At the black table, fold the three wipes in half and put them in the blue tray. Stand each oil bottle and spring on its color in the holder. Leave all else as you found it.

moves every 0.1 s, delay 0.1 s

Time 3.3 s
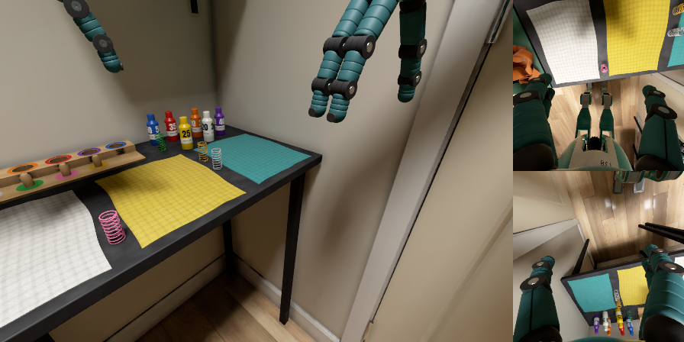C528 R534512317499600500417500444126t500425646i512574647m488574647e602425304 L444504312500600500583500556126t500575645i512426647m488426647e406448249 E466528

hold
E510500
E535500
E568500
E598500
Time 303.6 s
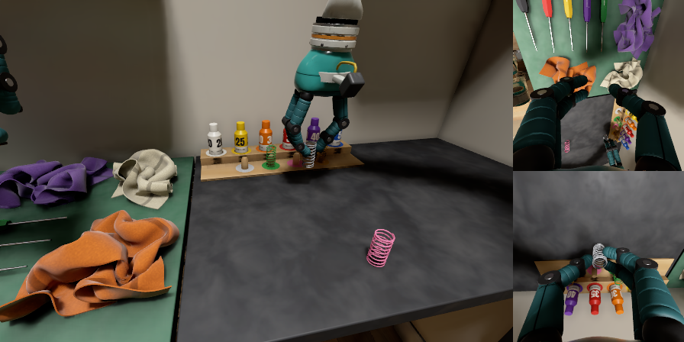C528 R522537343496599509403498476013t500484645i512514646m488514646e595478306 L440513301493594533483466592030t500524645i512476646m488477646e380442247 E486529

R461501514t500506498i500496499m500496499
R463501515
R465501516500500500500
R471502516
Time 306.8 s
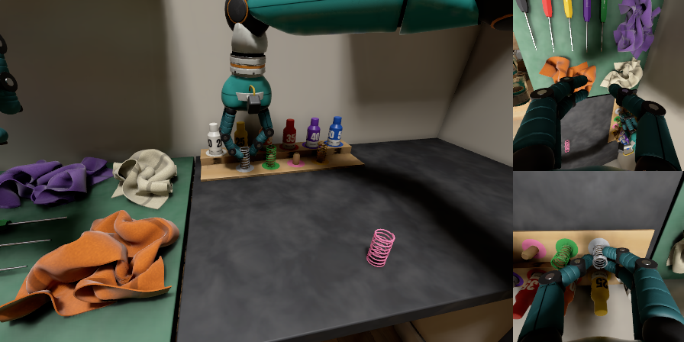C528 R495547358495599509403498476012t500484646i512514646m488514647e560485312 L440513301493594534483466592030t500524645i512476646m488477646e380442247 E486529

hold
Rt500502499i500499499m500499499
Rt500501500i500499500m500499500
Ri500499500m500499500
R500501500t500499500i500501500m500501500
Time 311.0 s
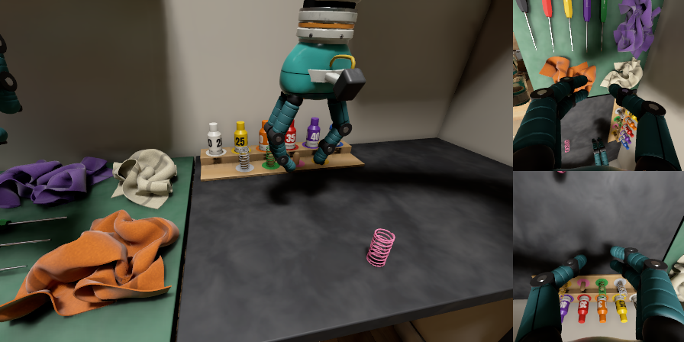C528 R519535324498600508403500476034t500474646i512525647m488525647e593479306 L440513301493594534483466592030t500524645i512476646m488477646e380442247 E486529

R525501466
R525502466499500499500
R525504467
R522507470499500500500
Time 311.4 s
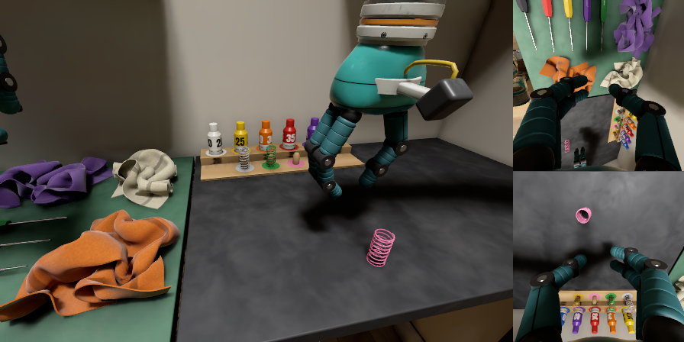C528 R530536310498600508403500476034t500474646i512525647m488525647e605477300 L440513301493594534483466592030t500524645i512476646m488477646e380442247 E486529

R519510474
R513513481499500500500
R508515489
R503516495
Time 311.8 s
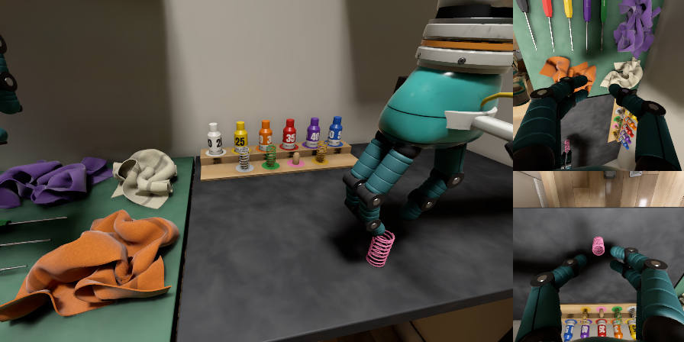C528 R538541300498600507403500476034t500474646i512525647m488525647e613477294 L440513301493594534483466592030t500524645i512476646m488477646e380442247 E486529

R501515499
R500513501
R500511500
hold
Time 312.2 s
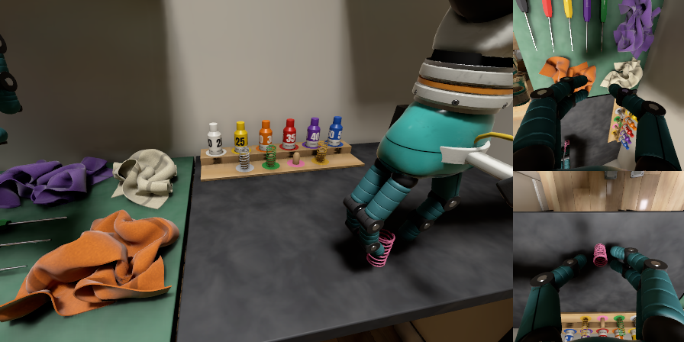C528 R538547299498600507403500476034t500474646i512525647m488525647e614480293 L440513301493594534483466592030t500524645i512476646m488477646e380442247 E486529

R499502500
hold
R500500500
Rt500505500i500496500m500495500
R500499501t500506500i500489500
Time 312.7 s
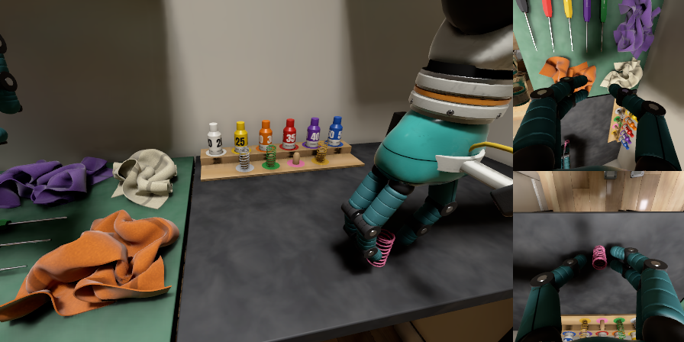C528 R538548299498600507403500476034t500474646i512525647m488525647e614481293 L440513301493594534483466592030t500524645i512476646m488477646e380442247 E486529

R498499502t500506500i500493500m500494500
Rt500506500i500495500m500494500
R500500501t500506500i500497500m500494500
Rt500503499i500497499m500498499
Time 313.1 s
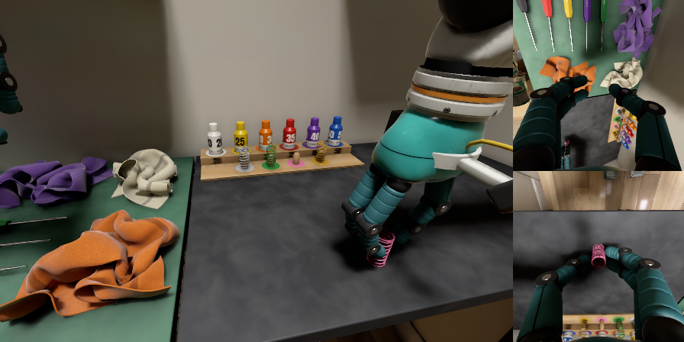C528 R538548299498600507403500476020t500481646i512517647m488519647e613481293 L440513301493594534483466592030t500524645i512476646m488477646e380442247 E486529

Rt500506497i500493498m500495498
hold
Rt500504499i500496499m500496499
Rt500504499m500496499
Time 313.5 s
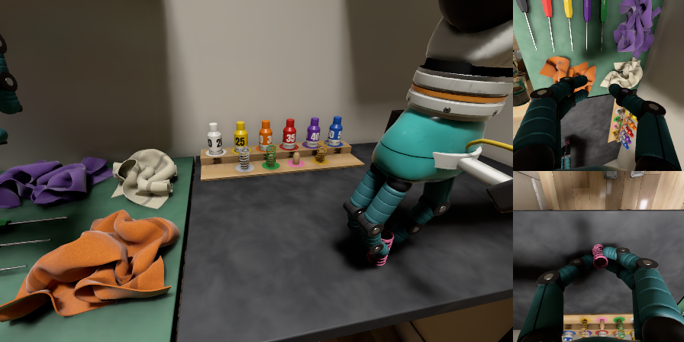C528 R538548299498600507403500476013t500484645i512514646m488516646e613481293 L440513301493594534483466592030t500524645i512476646m488477646e380442247 E486529

hold
Rt500505498
Ri500496499
hold
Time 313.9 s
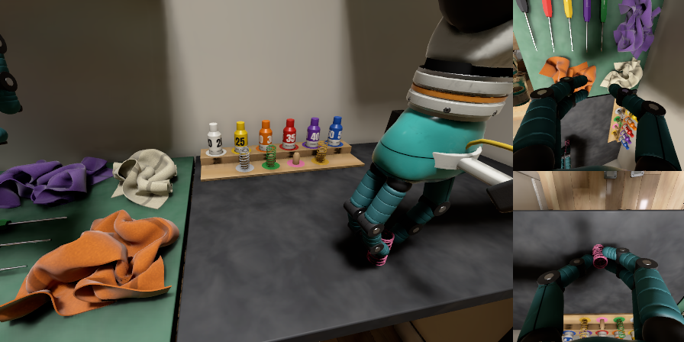C528 R538548299498600507403500476013t500484645i512513646m488515646e613481293 L440513301493594534483466592030t500524645i512476646m488477646e380442247 E486529

R500496500m500496499
R500493501
R499490501t500505498
R499488503
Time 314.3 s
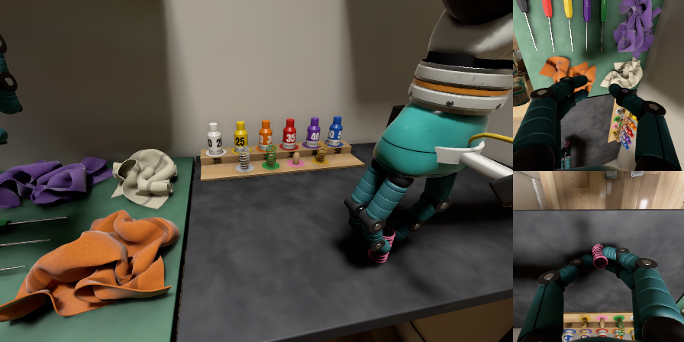C528 R538546300498600507403500476013t500484645i512513646m488515646e613480293 L440513301493594534483466592030t500524645i512476646m488477646e380442247 E486529

R498486509
R497485516499500501500
R495486524
R493488530499500501500
